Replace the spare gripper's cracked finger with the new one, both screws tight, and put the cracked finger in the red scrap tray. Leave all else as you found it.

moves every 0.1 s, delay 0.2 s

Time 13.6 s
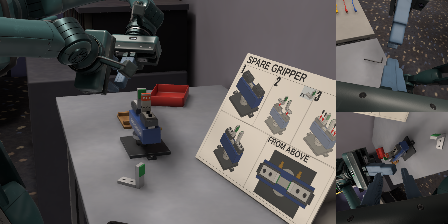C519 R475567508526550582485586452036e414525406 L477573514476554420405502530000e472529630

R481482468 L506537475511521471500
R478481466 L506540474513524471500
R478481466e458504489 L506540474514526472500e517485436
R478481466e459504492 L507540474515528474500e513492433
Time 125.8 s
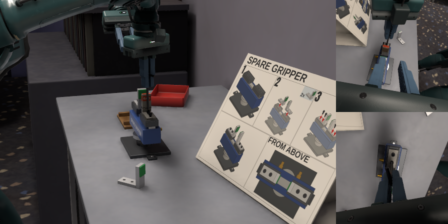C519 R488589571500600500421500438005e483516497 L476570601523558422404500472026e392532665

R500500499500558500500e495489504
R501499500500558500500
R500499500501559500500e493486505
R500500500501558500500
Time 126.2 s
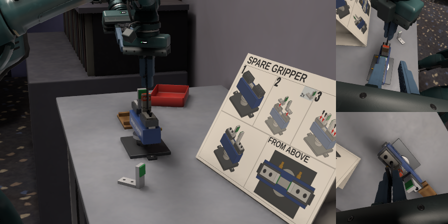C519 R488589571500600500406500533005e481511499 L476570601523558422404500472026e392532665

R500500500500558500500
R500500500500558501500
R500499500501558500500e489485509
R500499500500558500500
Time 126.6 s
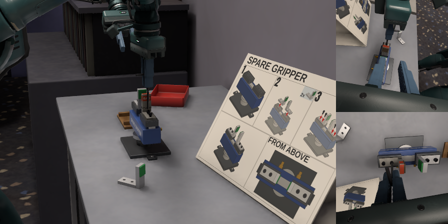C519 R488589571500600500467500594005e478506501 L476570601523558422404500472026e392532665

R499500500500557500500
R500500500500552500500
R500500500500542500500
R500501500500524500500e501501500
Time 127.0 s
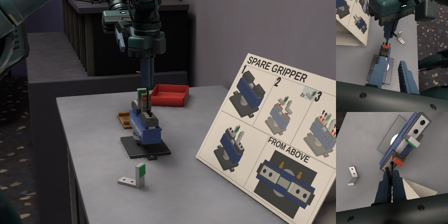C519 R488589571500600500552500585005e473500505 L475570601523558422404500472026e392532665

R500503500
hold
R500501500
hold
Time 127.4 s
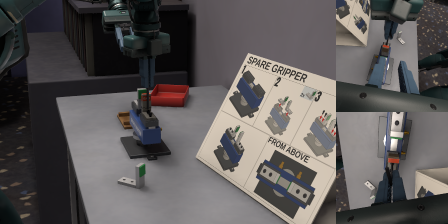C519 R488589571500600500582500558005e472499506 L475570601523558422404500472026e392532665

hold
hold
R501501499
R501503499
R500505500
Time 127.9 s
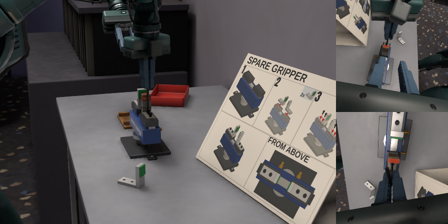C519 R488590571500600500582500558005e472499506 L476570601523558422404500472026e392532665

hold
hold
R500501500500477500500
R500501500500454500500
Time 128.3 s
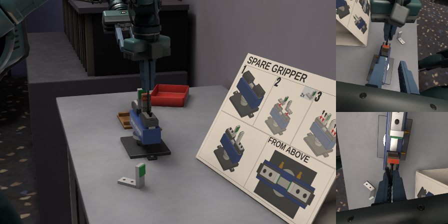C519 R489591570500600499582500558005e472500506 L476570601523558422404500472026e392532665

R500501500500447501500
R500501500500446501500
R500501500500445500500
R500501500500446500500
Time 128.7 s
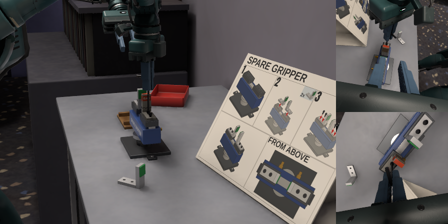C519 R489591571500600499530501595005e475503504 L476570601523558422404500472026e392532665

R500501500500446501500
R500501500500446501500
R500501500500445500500
R499501500500446500500
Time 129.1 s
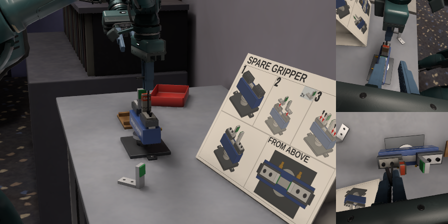C519 R488591571500600500449500586005e479509501 L476570601523558422404500472026e392532665

R499501501500446500500
R500501500499447501500e503508498
R500501500500446501500
R499501500500446500500
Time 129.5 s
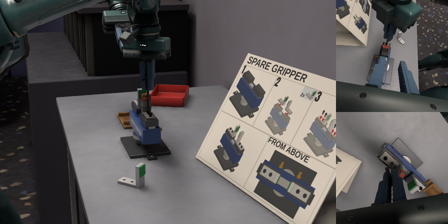C519 R488591571501600500402501521005e482514499 L476570601523558422404500472026e392532665

R499501500500445500500
R499501500499446501500
R499501500499446501500
R499501500500446501500
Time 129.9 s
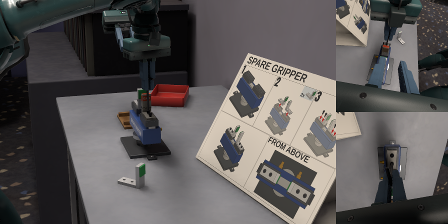C519 R488591571501600500419501442005e484518497 L476570601523558422404500472026e392532665

R499501500500446501500e502506498
R499501500500445500500
R499501500499446500500
R500501500499446501500
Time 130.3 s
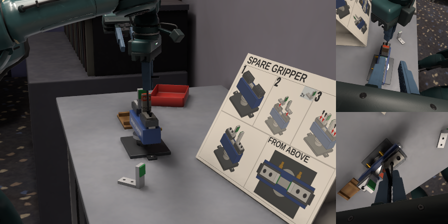C519 R488591571500600500488500401005e485521496 L476570601523558422404500472026e392532665

R500501500499445501500
R499501500500450500500
R500501500500469500500
hold
